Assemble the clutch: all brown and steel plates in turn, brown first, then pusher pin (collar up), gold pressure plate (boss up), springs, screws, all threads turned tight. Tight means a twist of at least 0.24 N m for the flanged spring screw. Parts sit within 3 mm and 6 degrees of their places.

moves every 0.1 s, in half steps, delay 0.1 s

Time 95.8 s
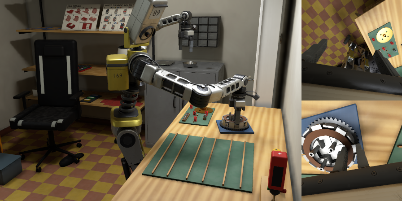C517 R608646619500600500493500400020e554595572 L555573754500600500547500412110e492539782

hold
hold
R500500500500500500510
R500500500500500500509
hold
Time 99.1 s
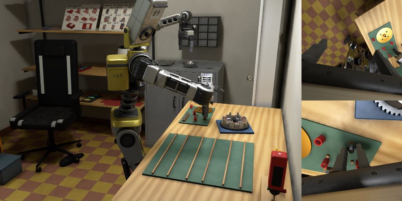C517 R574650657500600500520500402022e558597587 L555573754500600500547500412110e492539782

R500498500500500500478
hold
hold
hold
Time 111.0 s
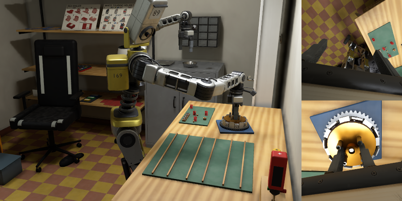C517 R609644632500600500493500400034e559590581 L555573754500600500547500412110e492539782

R500498500
R500484500
R499466502
R493446508
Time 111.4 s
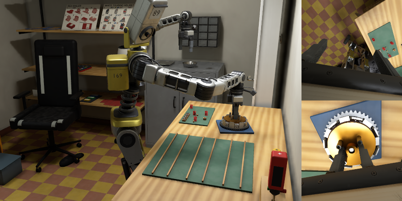C517 R609643632500600500493500400031e559589581 L555573754500600500547500412110e492539782

R486436520500496500500
R469454547500492500500
R450482571500488500497
R442500582500486500500
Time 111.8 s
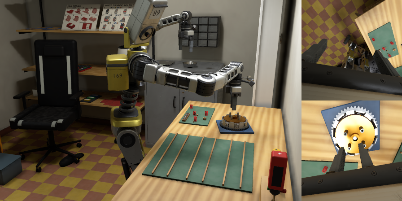C517 R606632637500600500496500400031e560585582 L555573754500600500547500412110e492539782

R441502584500484500500
R441502584500484500500
R442504585501486503500
R443512583501486503500
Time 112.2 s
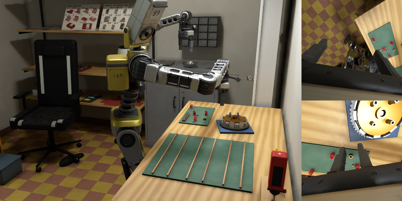C517 R593631655501600500507500400028e563586591 L555573754500600500547500412110e492539782

R444522578500486500497
R452538567500488500500e497528549
R463552553502490501500
R479552532
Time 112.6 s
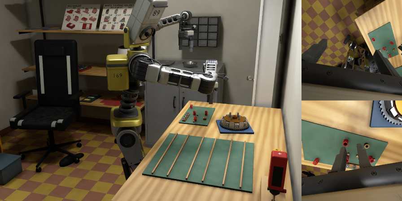C517 R582636671500600499517499401025e563589603 L555573754500600500547500412110e492539782

R493540512
R499520502
hold
R500500500
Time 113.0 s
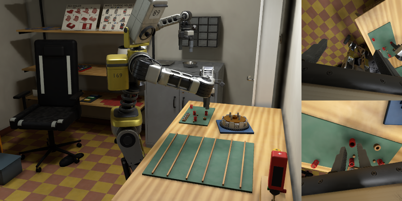C517 R579645676500600500519500402025e562594606 L555573754500600500547500412110e492539782

hold
R500502500
R501514498
R502528497
R502532497
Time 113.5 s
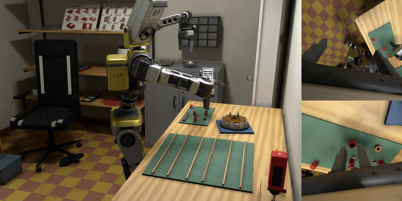C517 R579647675500600500519500402025e562594605 L555573754500600500547500412110e492539782

R501526498498500499500
R500516500
hold
hold
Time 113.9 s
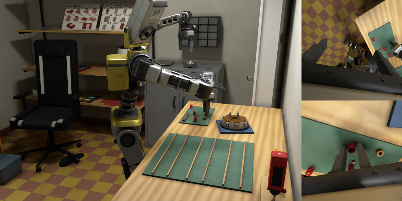C517 R579651675500600500519500402025e561597606 L555573754500600500547500412110e492539782

R500500500500500500482
hold
hold
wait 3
R500482500
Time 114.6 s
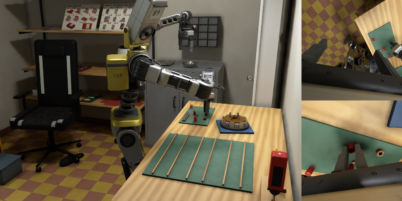C517 R579651675500600500519500402016e561597606 L555573754500600500547500412110e492539782

R501462498
R507438492500502500500
R514424480500508500500
R530426460500516500500
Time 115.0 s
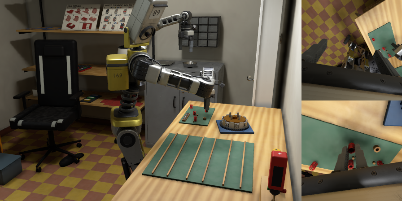C517 R580644675500600500519500402016e562593605 L555573754500600500547500412110e492539782

R545442438500524500500
R555460423500530500500
R558476418500532500500
R560490415499532502500
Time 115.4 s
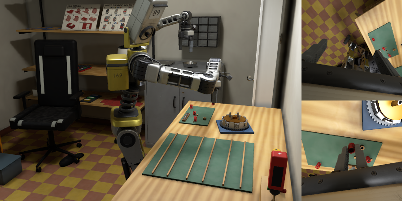C517 R588631663500600500503500400016e563587596 L555573754500600500547500412110e492539782

R562498416500532500500
R563500414500534500500e489502459
R562502416498534499500
R558506418498532499500
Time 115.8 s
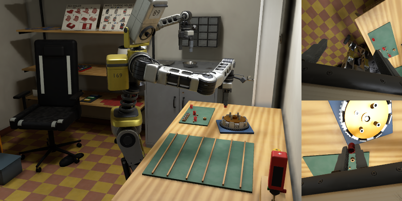C517 R601630645500600500478500402016e561585586 L555573754500600500547500412110e492539782

R554506425498528499500
R540508442500522500500
R525512464500514500500
R512510484
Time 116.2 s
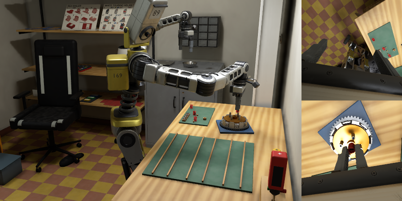C517 R612631629499600500458499409016e560585581 L555573754500600500547500412110e492539782

R505504496498502499500
hold
hold
R499504502
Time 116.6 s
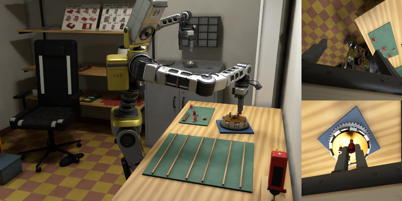C517 R614632627500600499456499410016e560585581 L555573754500600500547500412110e492539782

R499510502
R499512502502500501500
R500514500
R500520500
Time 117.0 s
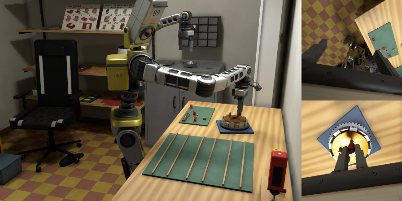C517 R614634627499600500456499410016e560586581 L555573754500600500547500412110e492539782

R500528500
R500526500
R500522500
hold
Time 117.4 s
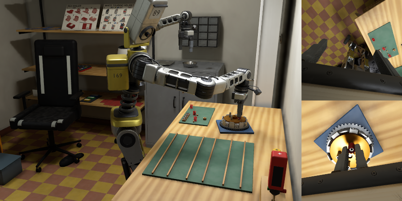C517 R614639627499600500456499410016e559588581 L555573754500600500547500412110e492539782

R500504500
R500500500
hold
R500500500500500500510
R500500500500500500507
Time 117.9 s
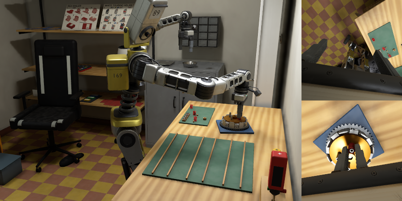C517 R614640627499600500456500410021e559588581 L555573754500600500547500412110e492539782

R500498500
R500484500
R495470504500498500500
R473468526500488500500
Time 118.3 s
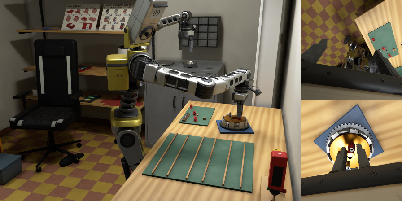C517 R614638627500600500456500410023e559588581 L555573754500600500547500412110e492539782

R450474547500478500500
R435484562500472500500
R427490567500470500500
R425496570500468500500
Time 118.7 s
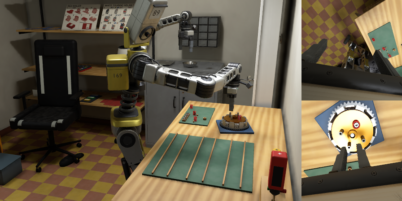C517 R603633637500600500471500404023e559587581 L555573754500600500547500412110e492539782

R427498571500468500503
R425500570499468502500
R425502570501468503500
R425504570502468501500
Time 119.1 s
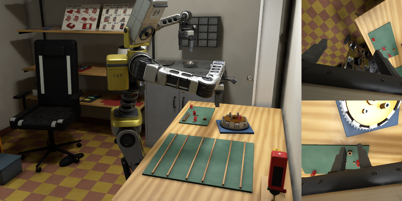C517 R587633652500600499495499400026e561588586 L555573754500600500547500412110e492539782

R427506571500470500500
R428510569500470500500
R429518568502470501500
R436532560502472501500
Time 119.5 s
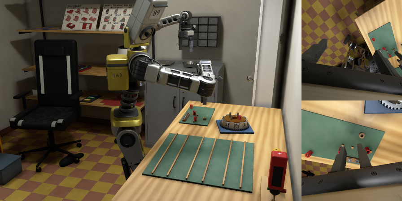C517 R571635667500600500518500402026e563590596 L555573754500600500547500412110e492539782

R446542550500476500500
R466542531500486500500
R487536515500494500500e493524512
R495522504
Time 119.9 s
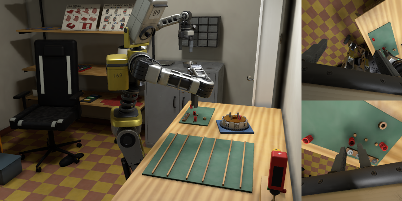C517 R562643676500600500531500405026e562594605 L555573754500600500547500412110e492539782

hold
hold
hold
R504514498
R506528497
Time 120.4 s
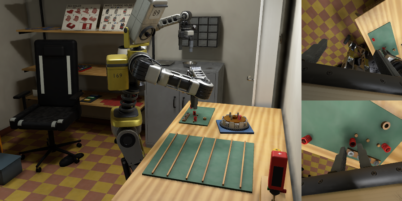C517 R561645677500600500532500405026e562596605 L555573754500600500547500412110e492539782

R505532496
R502526497
R500516500
hold
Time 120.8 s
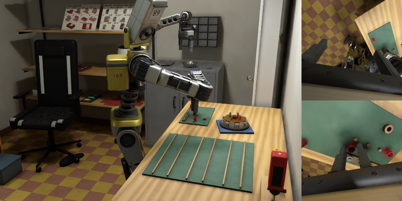C517 R562651676500600500532500405026e561599604 L555573754500600500547500412110e492539782

hold
R500500500502500501481
hold
R501500498500500500500
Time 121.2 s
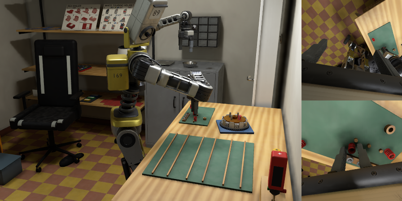C517 R562651676500600500532500405022e561599604 L555573754500600500547500412110e492539782

hold
hold
hold
R500480500
R501460498
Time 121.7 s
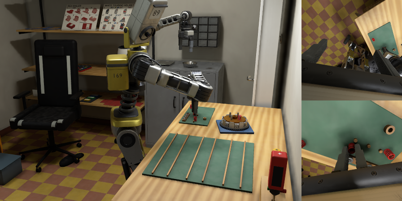C517 R562651676500600500532500405016e561599604 L555573754500600500547500412110e492539782

R511434493
R526420483
R549426463
R569444447
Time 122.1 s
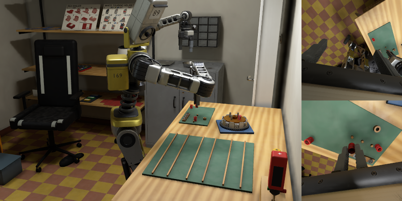C517 R566637673500600500532500405016e563593603 L555573754500600500547500412110e492539782

R584464438
R588480435
R589492433
R591498434
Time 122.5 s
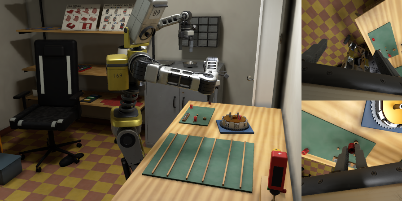C517 R584630660499600500532500405016e563586593 L555573754500600500547500412110e492539782

R591500434
R591500434
R588504435
R579508442
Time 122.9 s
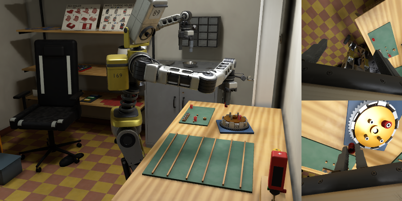C517 R603630646499600500532500405016e562583588 L555573754500600500547500412110e492539782

R561510454
R540510470
R519508488
hold
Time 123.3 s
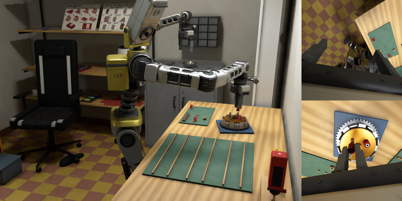C517 R615632637499600500532500405016e563582588 L555573754500600500547500412110e492539782

hold
R500500500
hold
R500506500
R500510500
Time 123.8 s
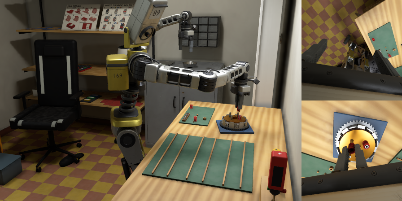C517 R615632637500600500532500405016e563582588 L555573754500600500547500412110e492539782

R500512500
R500512500
R500520500
R500528500
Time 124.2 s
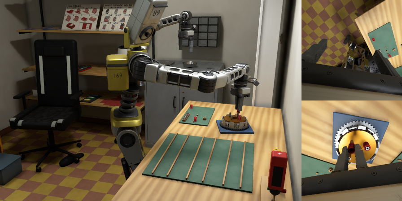C517 R615635637500600500532500405016e562583588 L555573754500600500547500412110e492539782

R500528500
R500522500
R500512500
hold
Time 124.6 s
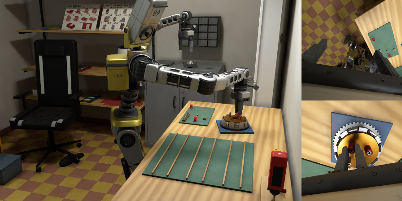C517 R615640637500600500532500405016e562586589 L555573754500600500547500412110e492539782

hold
R500500500500500500510
R500500500500500500507
R500498500
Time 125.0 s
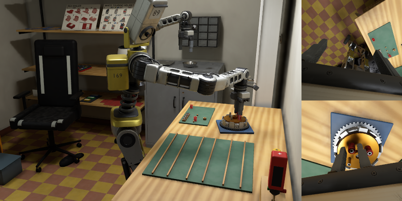C517 R615640637500600500532500405026e562586589 L555573754500600500547500412110e492539782

R497482501
R489468503
R456466512500496500500e492500474
R423474523500494500500
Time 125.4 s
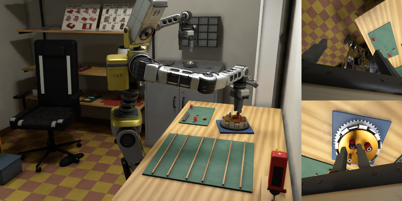C517 R613636638500600500532500405023e562585588 L555573754500600500547500412110e492539782

R402484527500494500500
R394492529502492501503
R390498531502492501500
R390502531499492502500
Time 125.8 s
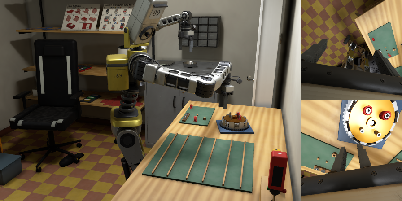C517 R592633644500600501537500407026e559587580 L555573754500600500547500412110e492539782

R391508530499494502500
R393516531499494502500
R402532527499494502500
R417546524501494503500
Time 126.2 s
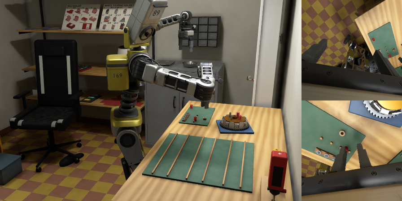C517 R569635650501600500542500409026e558590579 L555573754500600500547500412110e492539782

R447548516502496501500
R474542508
R492524502
hold
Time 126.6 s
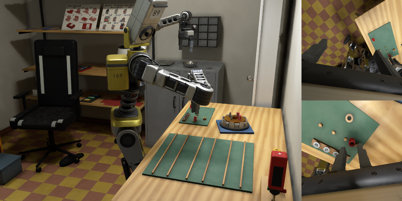C517 R560644653500600500544500410026e557596581 L555573754500600500547500412110e492539782

R500502500
hold
R500502500
R503514499
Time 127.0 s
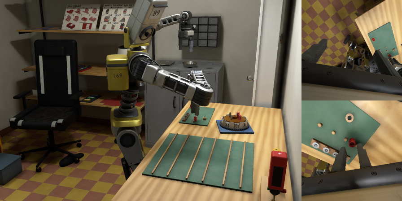C517 R560645653500600500544500410026e557596581 L555573754500600500547500412110e492539782

R505528499
R504532498
R503526499
R500514500
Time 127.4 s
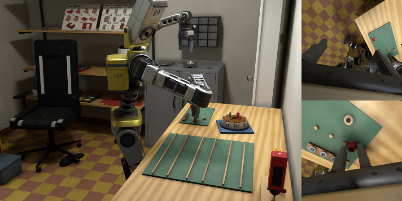C517 R560650652500600500544500410026e556598580 L555573754500600500547500412110e492539782

hold
R500500500500498500500
R500500500500498500481
hold
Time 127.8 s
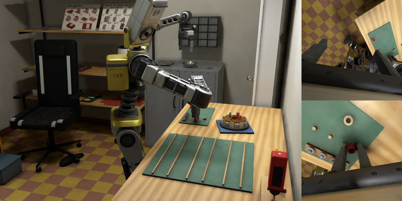C517 R560651652500600500544500410026e556599580 L555573754500600500547500412110e492539782

hold
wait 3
R500482500
R500462500
R509436496
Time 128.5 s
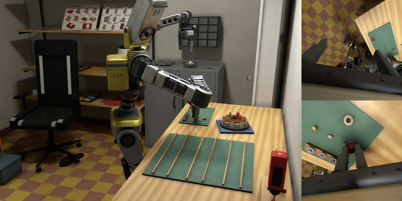C517 R560650652500600500545500410016e556598580 L555573754500600500547500412110e492539782

R521420487
R545424473
R568440461
R585462452
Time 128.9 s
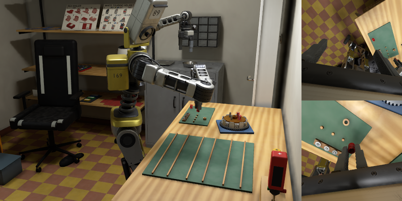C517 R565635650500600501545500410016e558590578 L555573754500600500547500412110e492539782

R593482447
R595494446
R594500448
R590504448
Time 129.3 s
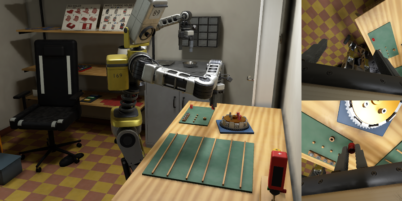C517 R584630639499600500545501410016e556586573 L555573754500600500547500412110e492539782

R582506453
R564510465
R541512477
R520510489
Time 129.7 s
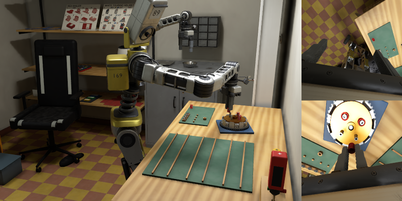C517 R601631629499600501544501410016e557584573 L555573754500600500547500412110e492539782

hold
hold
hold
R498504499
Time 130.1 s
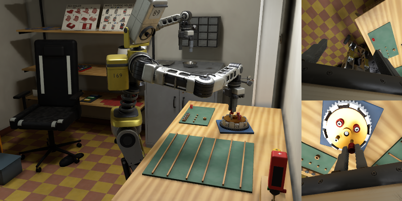C517 R604632628500600500545500411016e557584574 L555573754500600500547500412110e492539782

R498510499500502500500
R500512500
R500512500
R499520502
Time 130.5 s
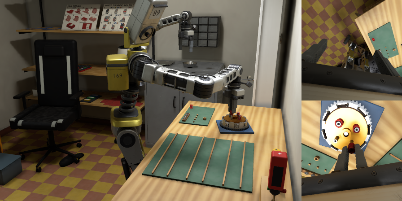C517 R604634628500600500544500410016e557585573 L555573754500600500547500412110e492539782

R500528500
R500528500
R500522500
R500512500
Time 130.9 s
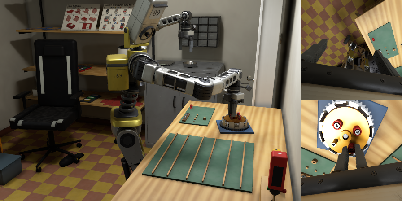C517 R604640628500600500544500410016e556587574 L555573754500600500547500412110e492539782

hold
hold
R500500500500500500510
R500500500500500500507
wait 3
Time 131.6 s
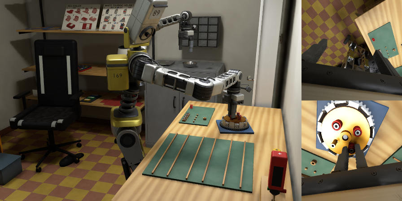C517 R604640628500600500544500410017e556588574 L555573754500600500547500412110e492539782

hold
R499492502
R498476503
R487466523
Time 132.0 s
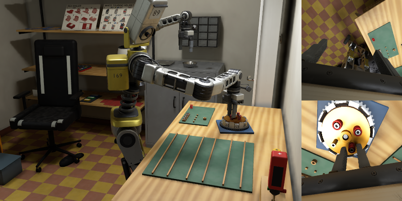C517 R604639628500600500544500410023e556588574 L555573754500600500547500412110e492539782

R472472553500502500500
R457482579500504500500
R450488591500504500500
R448492595500504500500
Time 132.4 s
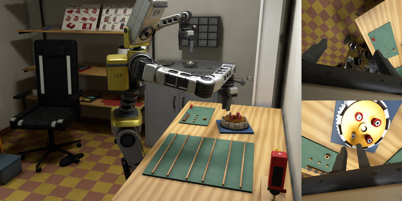C517 R597634640500600500542500409023e559586578 L555573754500600500547500412110e492539782

R450496596500504500500
R450498596500504500500
R448500595500504500500
R448500595502506501500
